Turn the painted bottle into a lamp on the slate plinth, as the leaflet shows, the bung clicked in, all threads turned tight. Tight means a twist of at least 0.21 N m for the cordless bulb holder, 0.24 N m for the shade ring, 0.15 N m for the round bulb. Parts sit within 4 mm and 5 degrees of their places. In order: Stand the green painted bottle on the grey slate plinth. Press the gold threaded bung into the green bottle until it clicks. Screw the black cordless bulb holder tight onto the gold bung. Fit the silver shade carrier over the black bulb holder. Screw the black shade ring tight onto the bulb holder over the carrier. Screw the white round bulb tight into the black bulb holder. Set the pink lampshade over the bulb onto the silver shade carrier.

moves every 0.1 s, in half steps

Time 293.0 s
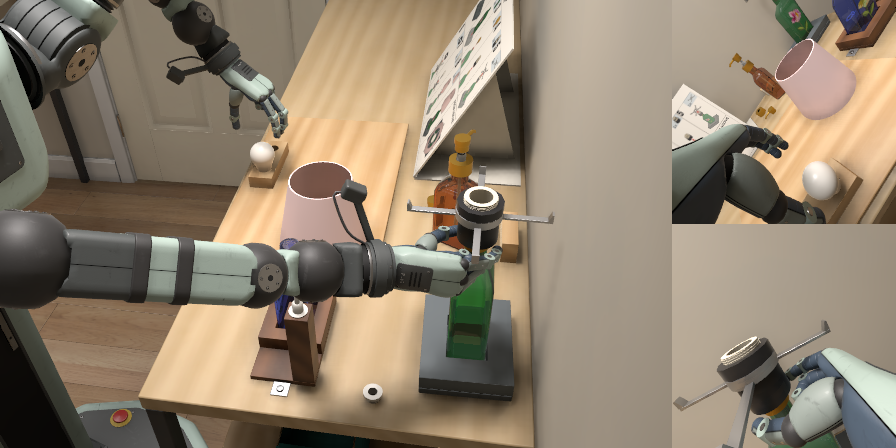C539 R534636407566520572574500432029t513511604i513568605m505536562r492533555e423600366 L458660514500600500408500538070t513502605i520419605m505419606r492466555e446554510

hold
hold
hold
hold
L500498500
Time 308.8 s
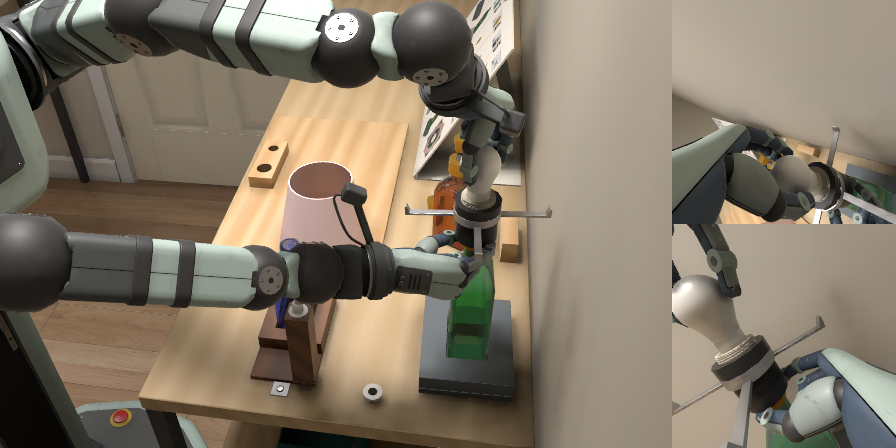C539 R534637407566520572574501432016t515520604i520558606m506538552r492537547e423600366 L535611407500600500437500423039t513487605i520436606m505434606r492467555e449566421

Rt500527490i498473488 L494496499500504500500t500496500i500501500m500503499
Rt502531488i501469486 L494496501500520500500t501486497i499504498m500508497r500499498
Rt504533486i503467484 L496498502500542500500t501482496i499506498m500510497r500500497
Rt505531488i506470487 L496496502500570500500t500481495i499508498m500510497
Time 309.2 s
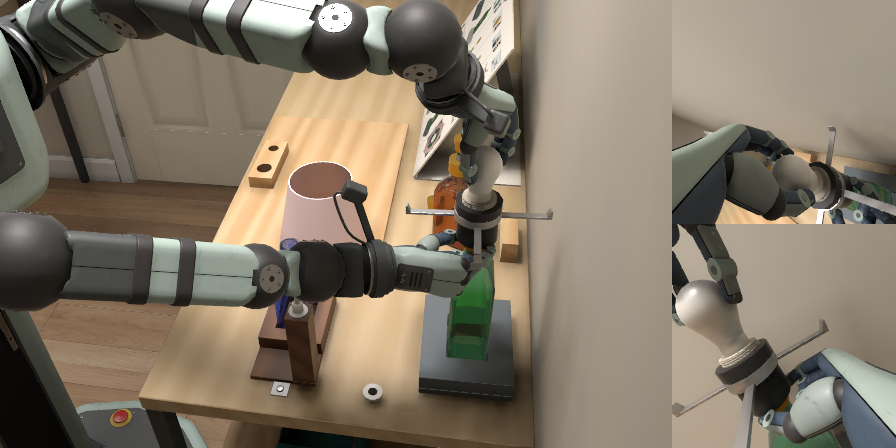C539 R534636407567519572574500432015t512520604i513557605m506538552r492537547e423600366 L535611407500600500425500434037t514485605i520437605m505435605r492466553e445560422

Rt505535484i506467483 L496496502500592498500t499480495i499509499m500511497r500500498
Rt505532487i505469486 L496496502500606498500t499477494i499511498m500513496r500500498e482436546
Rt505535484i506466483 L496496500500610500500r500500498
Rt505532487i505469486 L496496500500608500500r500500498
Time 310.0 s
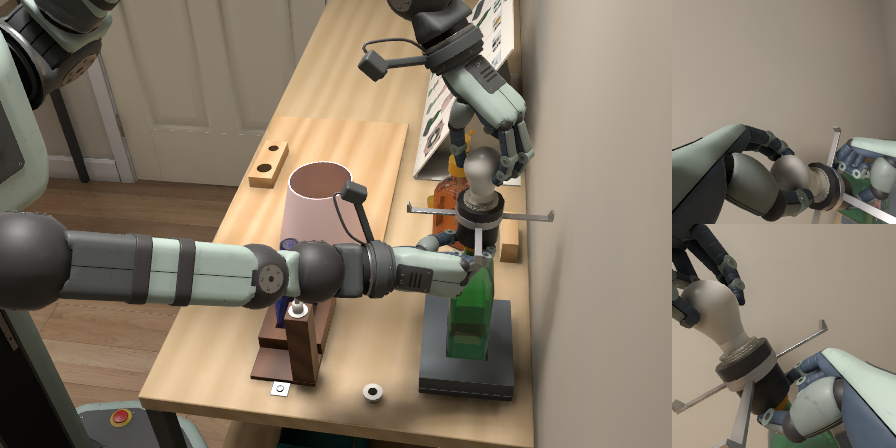C539 R534636407567520572573500432016t513520604i514558605m506538551r492537546e423600366 L534611407500600500430500572036t513485604i520437605m505435605r492466549e452547447

Rt502521494i502479493 L496496500500582500500
Rt502525492i503475491r500500501 L494496497500574500500t500478494i499509498m500512496r500499499e575600557
Rt503530488i505470487 L494494499500568498500t499485497i499506499m500509498
Rt504534485i507467484 L498494502500560498500t499482496i499507499m500510497r500499499e549616509
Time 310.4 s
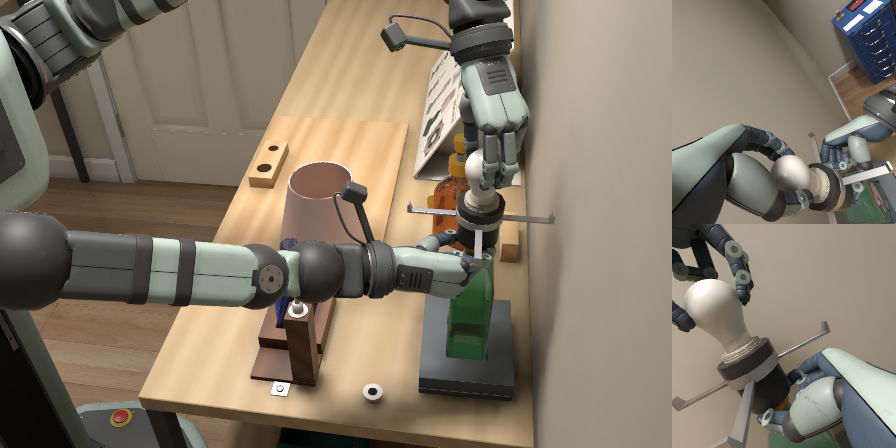C539 R534636407567519572573500432015t513520604i512558605m506538553r492537547e423600366 L534611406500600501480499598036t513485604i520437605m505435605r492465547e467566459

Rt505539480i508462479 L498494504498542498500t499483496i499506499
Rt504540479i507460477 L490494501498520502500t500481496i499508499m500511497
Lt499483496i499507499m500510497
Ri508460477 L490494499t499485497i499506499m500509497
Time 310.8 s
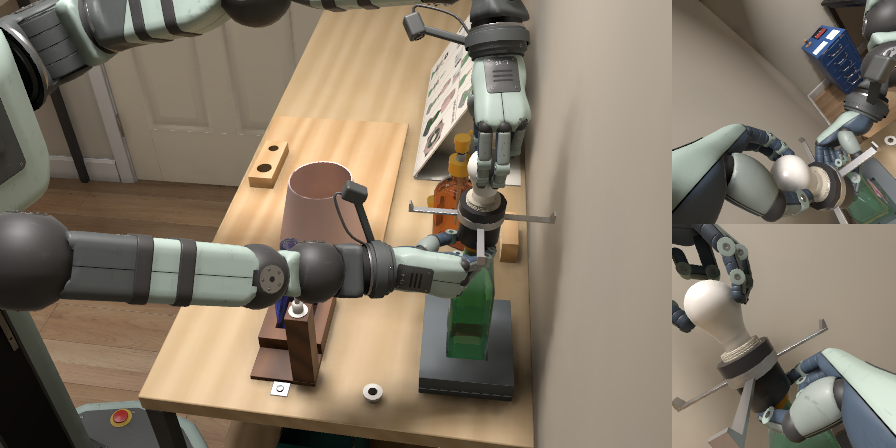C539 R534636407567519572573500432015t514521604i513558605m506539553r492537547e423600366 L535611407500600500499500600036t513485604i520437605m505435605r492464547e471576458

Rt503537482i506462479 Lt499483496i499507498m500510497
Rt502530488i505468486m500500499r500500499 Lt499485497i499506499m500509497
Rt501522492i504475491 Lt499492499i500503500m500505499
Rt501527490i504471488 Lt500499500i500500501m500500501
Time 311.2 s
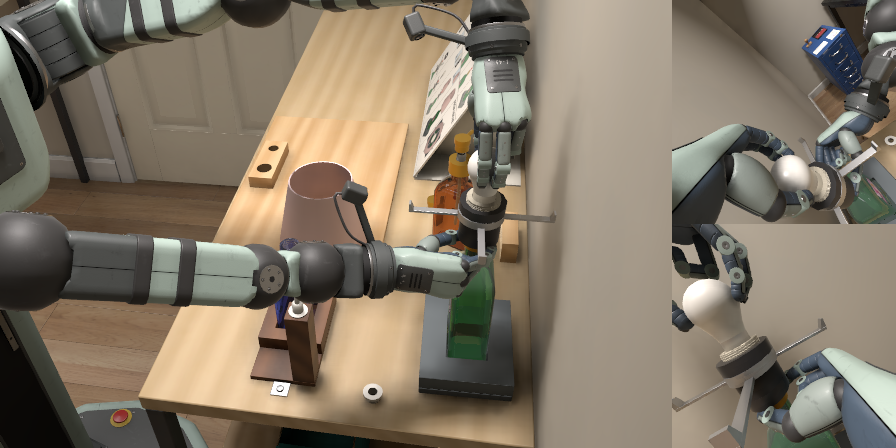C539 R534637407566520572573500432015t515521604i517559606m506539552r492537546e423600366 L535611407500600500499500600038t513486604i520437605m505435606r492464547e471576457

Rt501531487i503467485 L490494499498498498500t500501500m500499500
Rt501535484i502464481m500499501r500500501 Li500499500
R494496499t502538481i505461478 L494496499500484500500i500499499m500499499
Rt503537482i506462479 L498502498502462500500t500499500i500498500m500498500
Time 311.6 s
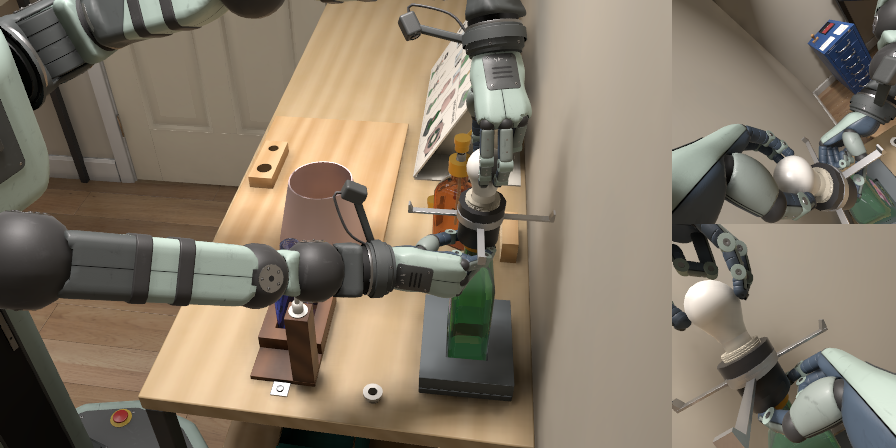C539 R534636407567519572573500432014t513521604i513558605m506538553r492537547e423600366 L535611407500600500490500600042t513488605i520435605m505433605r492464547e470574459

Rt502530488i505468486m500501499r500500499 L498502496500444500500t500504500i500494500m500495500
Rt501526490i504471488 L496500498498432502500t499508500i499491500m500492500r500501504e448398477
Rt502531487i505468485 L496498502498426502500t499509500
Rt502529488i505469486 L496500504500416500500t500505500r500501504
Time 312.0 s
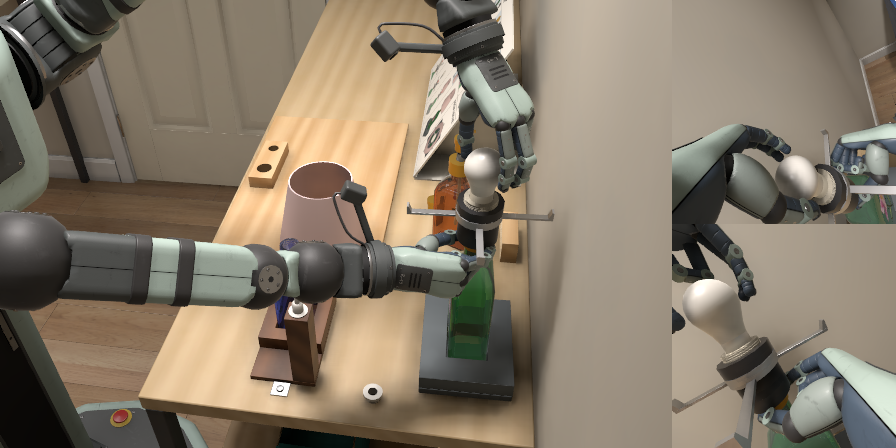C539 R534636407566519572574500432015t513521604i513558605m506539552r492537546e423600366 L536611407499600499443500582058t512497605i520426606m506426605r492465550e460553455

Rt501525491i503473489 L498500504502402500500t500501500i500498500m500499500r500501505
Rt501519494i503479493 L498500502502394500500
Rm500499501r500500501 L498500500500392500500r500501503
Rt501523492i500475490 L498502498500392500500
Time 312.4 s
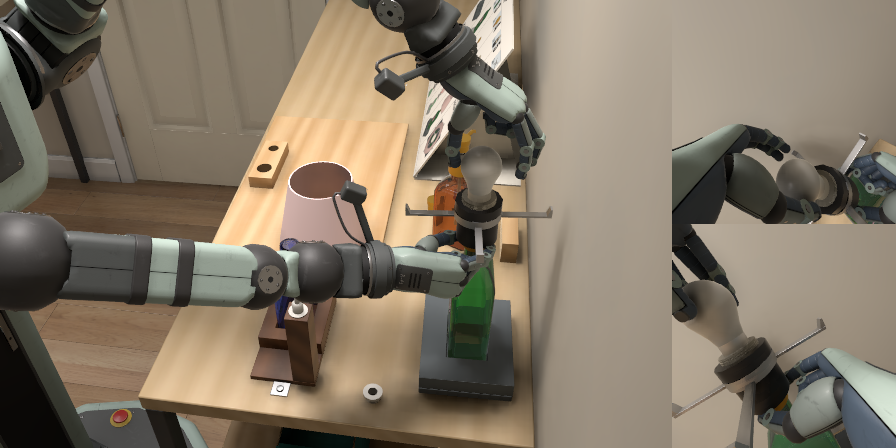C539 R534636407566519572574500432015t512520604i514558605m506538552r492537546e423600366 L536610407500600500402500519059t513497605i520425606m506425605r492466555e445544440

Rt502522493i502477491 L496502498500392500500r500500501
Rt502519494i503479493 L496502498500392500500
Rt503524492i504475491 L498502498500394502500
Rt502520494i503480493 L496502498500406502500
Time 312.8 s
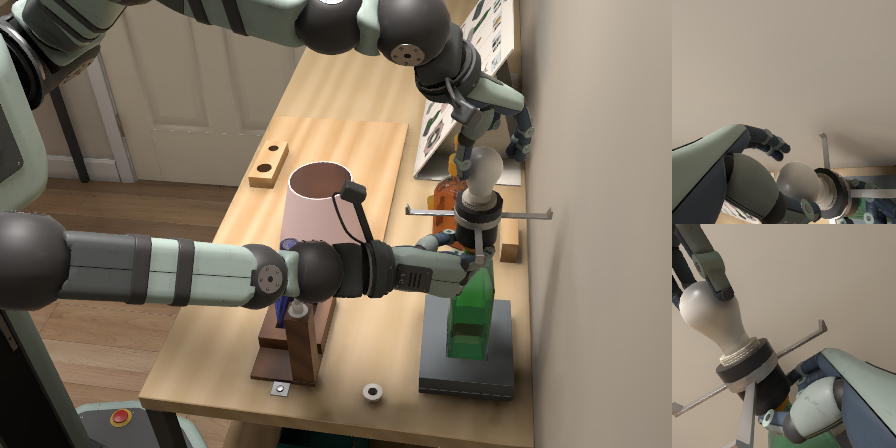C539 R534636407566519572574500432015t512520604i512558605m506538552r492537547e423600366 L537610408500600500412500452059t512497605i520425606m506425605r492466555e445555426

Rt503524492i505476491 L494504495500424502500
Rt503528490i505472489 L492504497500450500500
Rt503532487i504468485 L492502499500478500500
Rt502536484i502465482
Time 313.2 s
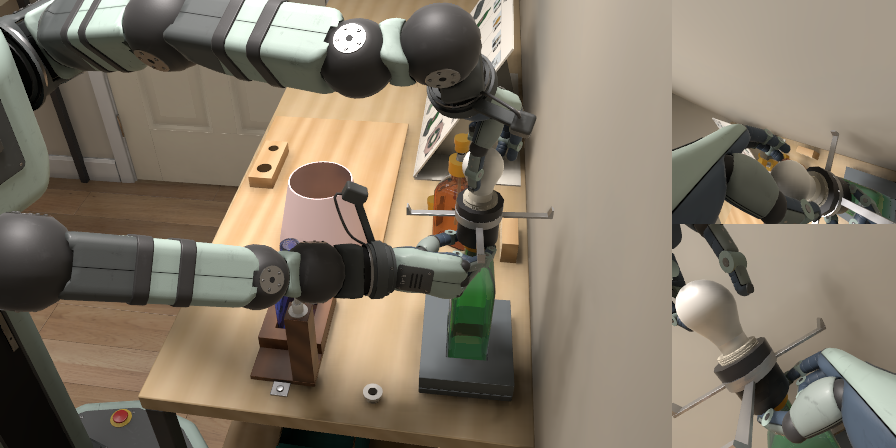C539 R534636407567519572573500432015t512520604i513557605m506538552r492537547e423600366 L537611407500600500438500422059t512497605i520425606m506425605r492466555e452571422

Rt503535485i504466483 L492498503500500500500
Rt504528490i505473489
Rt503520494i503480493
Rt503522493i504479493 L494500501t500497500i500502500m500503500
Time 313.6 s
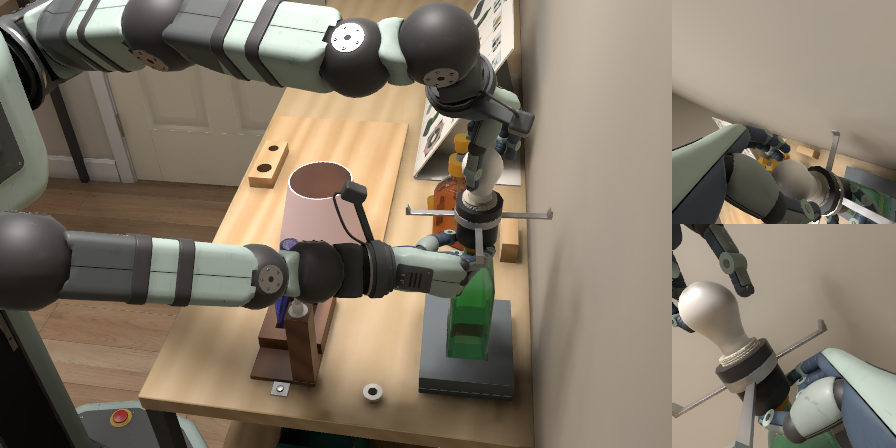C539 R534636407567519572574500432015t512520604i512558605m506538552r492537547e423600366 L536611407500600500438500422059t512497605i520425606m506425605r492466555e452571422

Rt504527491i505474490 L489500505500502500500t500494500i500505500m500507500
Rt502525491i503475490 L484498504500504500500t500491500i500509500m500510500
Rt502522493i503478492 L482498504t500489500i500510500m500511500
Rt503526491i505474490 L485500505500502500500t500489500i500511500m500511500
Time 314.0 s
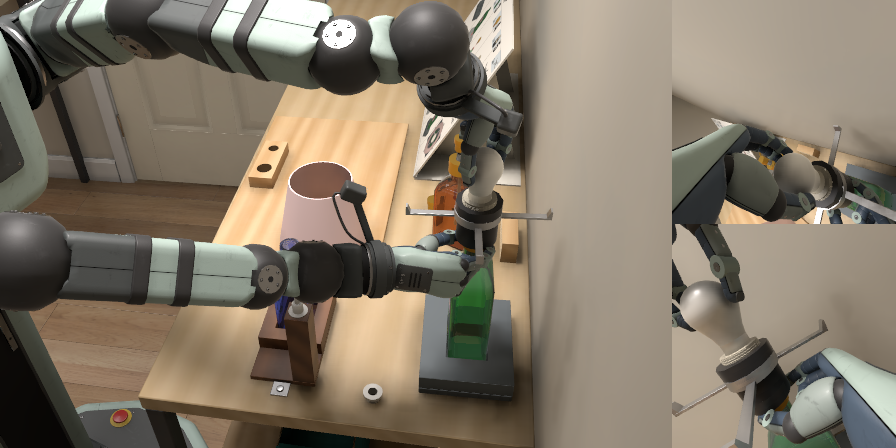C539 R534636407567519572574500432015t512520604i512558605m506538552r492537547e423600366 L534611407500600500436500423042t513488605i520434606m506435606r492466555e449567421

Rt504530488i506470487 L492500503500502500500t500501500m500500499
Rt504534485i506467484 L496500502500516500500t500492499i500503499m500504498r500500499
Rt505538482i507464481 L498500502500538500500t501481496i499507498m499508497r500500497
Rt506541479i508461477 L498498502500564500500t502473493i499510497m499512496
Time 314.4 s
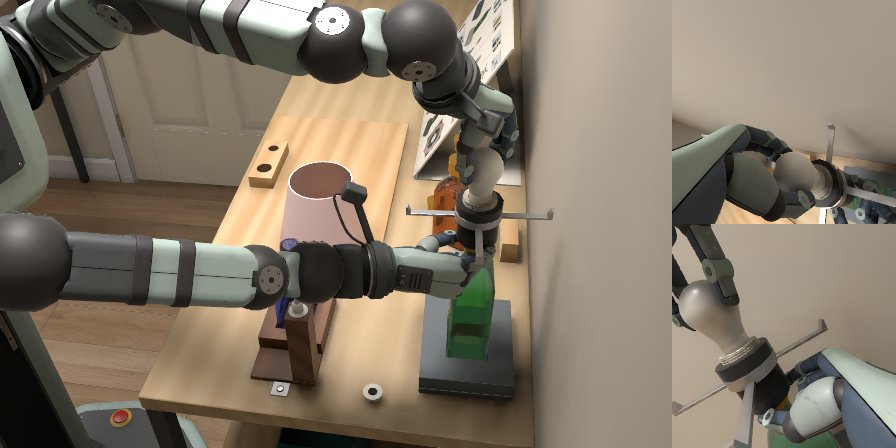C539 R534636407566519572574500432015t513520604i513557605m506538552r492537547e423600366 L534611408499600500423499437037t514486605i520436605m505437605r492466553e446561422

L498496500500588498500t501475494i499511498
Rt505540479 L496496498500604498500t501474493i499514497m500514496r500500498
L496496498500608498500t500475493r500500498
Rt504534485i506466483 L496496498500608500500r500500498
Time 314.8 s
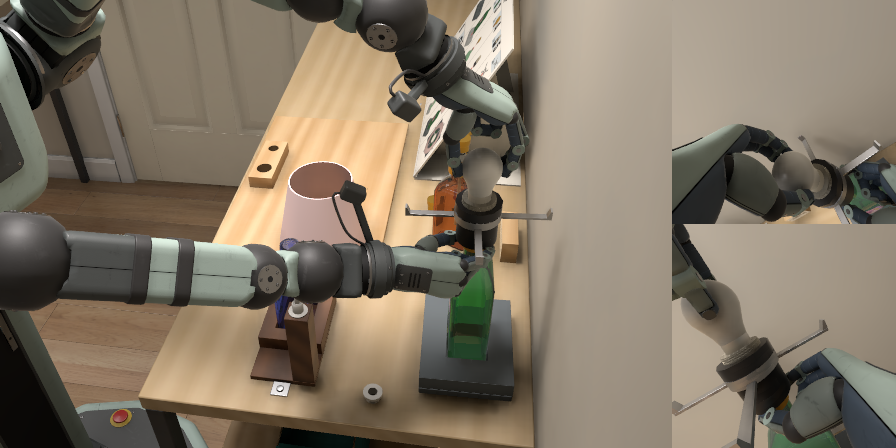C539 R534636407567519572573500432014t512521604i513558605m506538552r492537547e423600366 L534612408500600500400500506036t514485604i521436605m505437605r492466551e442545435

Rt503527490i505472489m500501499r499500499 L498496498500608500500
Rt502523492i503476491 L498496498500608500500r500500498
Rt503528490i505472489 L496496498500610500500
Rt504532487i506469486m500500501 L494494497500606500500
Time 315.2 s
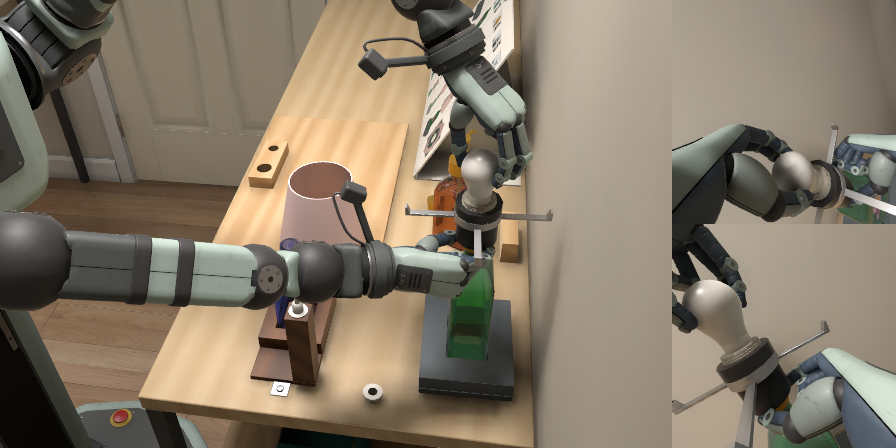C539 R534636407567519572573500432016t512520604i512557605m506539552r491537546e423600366 L534612407500600500435499576036t513485604i521436605m505437605r492466549e452546451

Rt504536484i507466483r500500501 L494496497500598500500r500499498
Rt505539480i507463479 L492496495500590498500e580614542
Rt505541479i507461477 L494494497500578498500e566624520
L496494502498560500500
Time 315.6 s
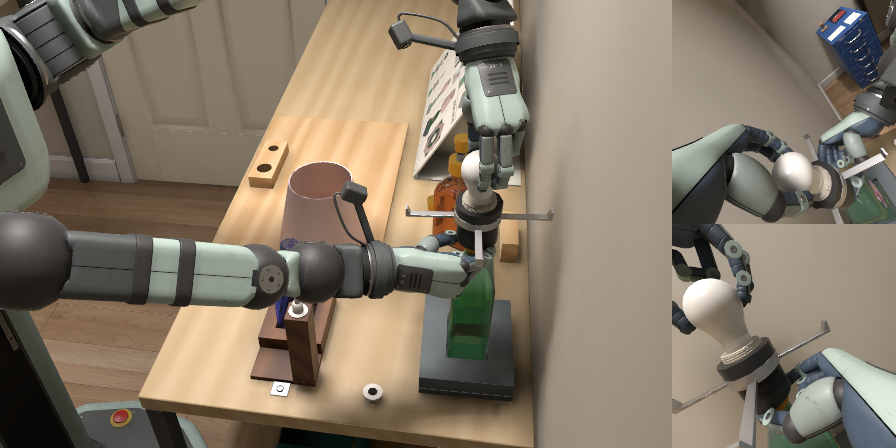C539 R534636407567519572573500432015t513520604i513557605m506538553r491537547e423600366 L535612407500600501491499600036t512486604i521437605m505437605r492465547e467566460

L493494505498532500500r500499500
hold
hold
hold
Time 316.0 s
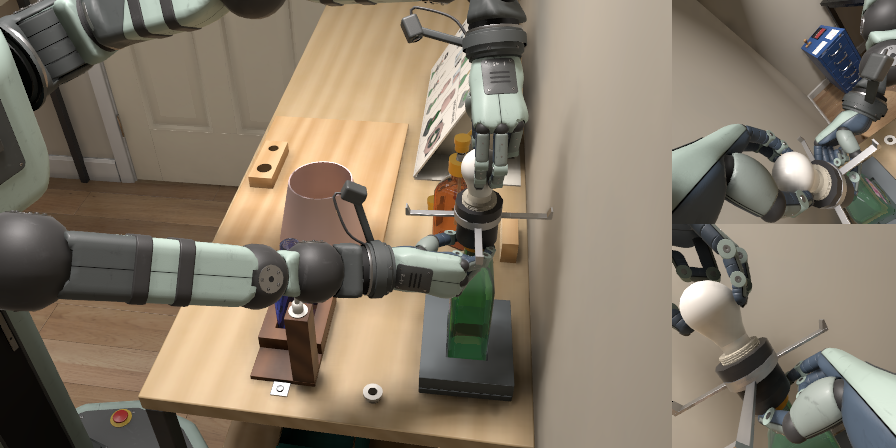C539 R534636407567519572573500432015t513520604i513557605m506539553r491537547e423600366 L535612407500600500499500600036t512486604i521437605m505437605r492464547e470574459

Rt504534485i505467484
Rt503527490i504473489m500500499r500500499
Rt501520494i502481494 L490492499500500500500
Rt502524492i504477491 L488490497
Rt503529490i505473489 L488488497
Rt503533487i504469486m500499501r500500501
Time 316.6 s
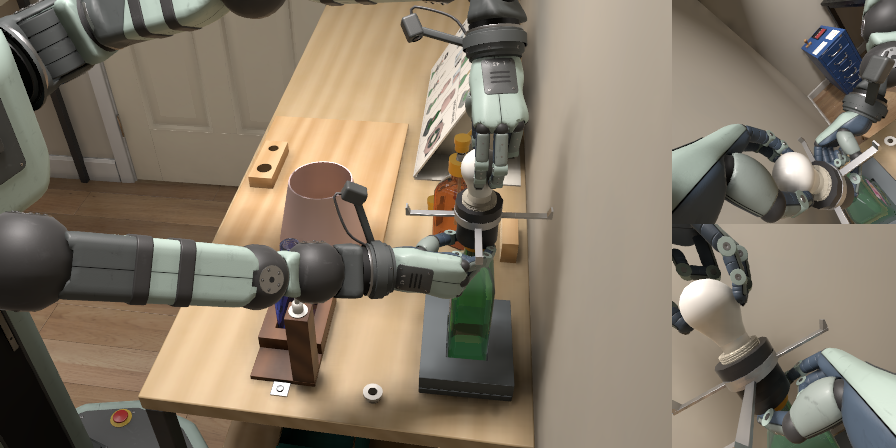C539 R534636407567519572573500432016t513520604i514557605m506538552r491537546e423600366 L534612407500600500499500600036t512486604i521437605m505437605r492464547e470574459

Rt503536484i504466483
Rt504540480i506463479
Rt504541479i506461478 Li498513497m500513496
Lt501488498i499506499m500506499
L490492501500498500500t500501500i501500500m500501500
Li500499500m500499500
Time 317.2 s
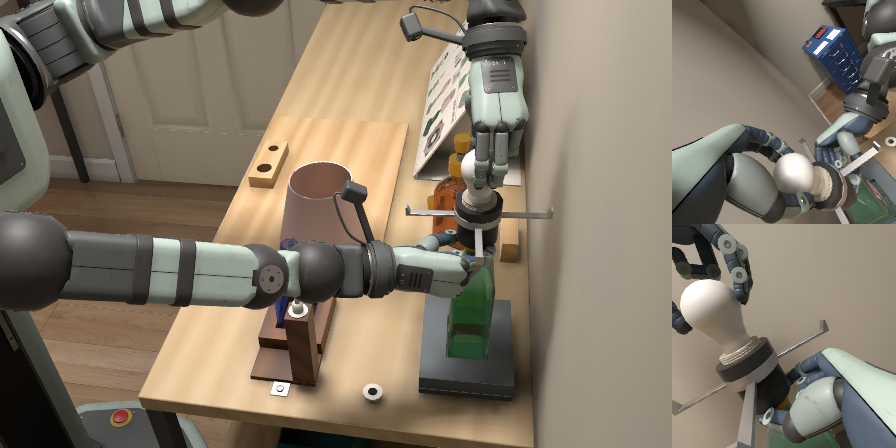C539 R534636407567519572573500432014t513520604i513557605m506538553r491537547e423600366 L534611407500600500499500600039t512488604i521436605m505436606r492464547e470573459

L490494501500496500500
Rt504537482i506464481 L490502499500482500500t500499500i500499500m500499500
Rt504530488i505470487m500501499r500500499 L492504497500462500500t500501500i500498500m500498500
Rt502523493i503477492 L492502497500440502500t501505500i500495500m500495500r500500501
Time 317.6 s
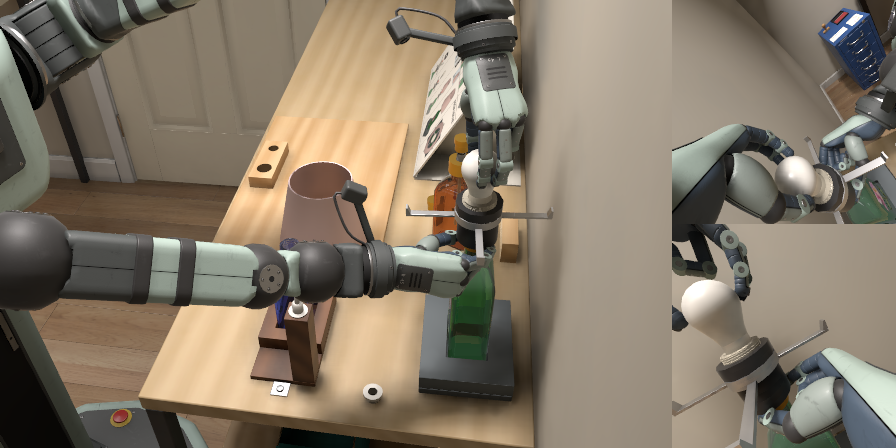C539 R534636407567519572573500432015t512520604i513557605m506538552r491537547e423600366 L534611407500600500485500599042t511489604i521435605m505435606r492464547e467565460

Rt502522493i503478492 L492500499500422502500t501508500i500492500m500492500r500501504
Rt503526491i505474490 L494498501500412500500t501508500i500491500m500492500r500502505
Rt503531488i505470487 L498500502500404498500t500504500i499495500r500502505
Rt504534485i506467484m500499501r501500501 L500502502500396500500r500501504
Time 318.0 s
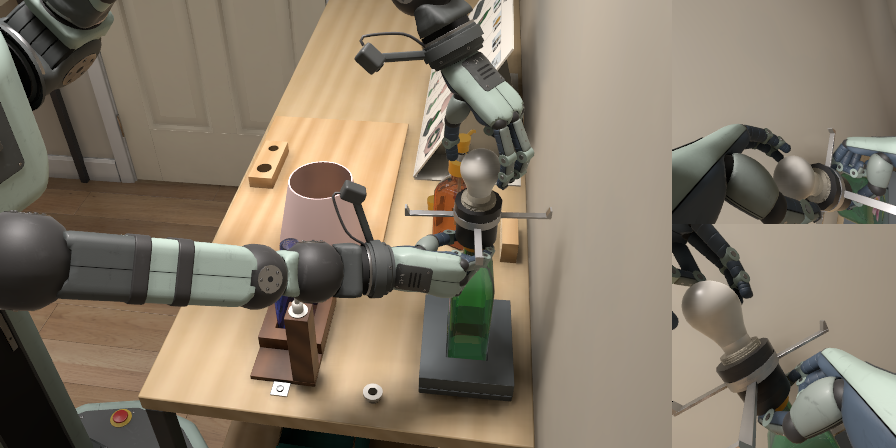C539 R534636407566519572574500432015t512520604i513558605m506538552r491537546e423600366 L534611407500600500423500564058t512497604i520426605m505426606r492466553e452545451

Rt505538482i507464481 L498502502500392500500t500499500r500500503
Rt504536483i505465482 L496500500500392500500
Rt504537483i506464481 L496500498500392500500
Rt504535484i506465482 L496502496500392500500
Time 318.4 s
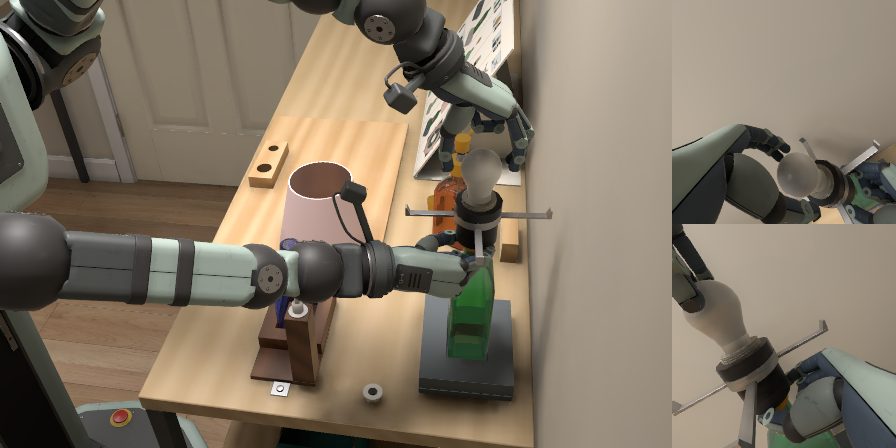C539 R534636407567519572573500432014t513520604i513558605m506538553r492537547e423600366 L534610408500600500401500489058t512496604i520426605m505426606r492466555e442544436

Rt503528489i504472488m500501499r499500499 L498502496500390502500
Rt502521494i503479493 L498502496500394502500
Rt502520494i503480493 L494504495500414502500
L490504495500438500500
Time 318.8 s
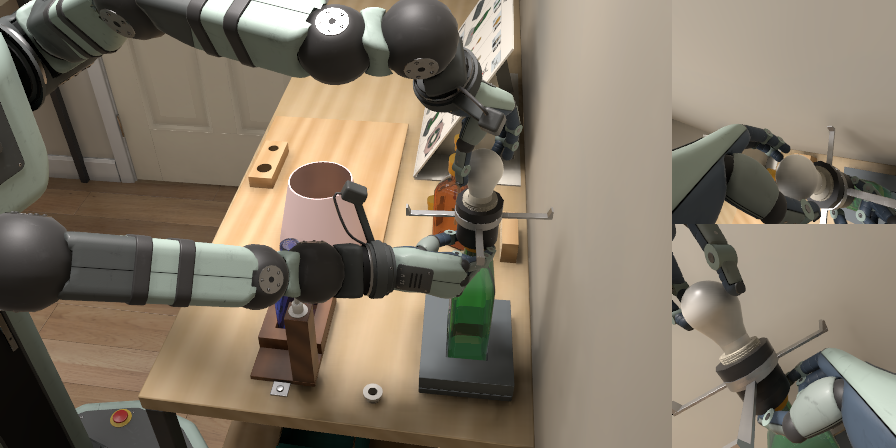C539 R534636407567519572574500432016t513520604i513558605m506538552r491537546e423600366 L534610407500600500427500432058t512496604i520426605m505426606r492466555e447562422

Rt502525492i504476491r500500501 L492502497500466500500
Rt503529489i505472488m500499501 L492500499
Rt502527491i503474490
Rt502528489i503472488
